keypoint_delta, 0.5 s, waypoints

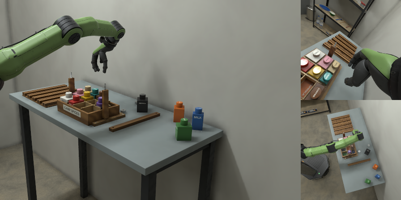R -232 364 1542, 4 100 -3, -74 5 67, 40, tips 15 20 124, 24 74 125, 7 74 125, -10 40 66. Base. Camera 557, 1 32 95, 100 -4 0

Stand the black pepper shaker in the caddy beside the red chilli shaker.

R503501500503500496497501502t500500500i500500500m500500500r500500500 B566493376
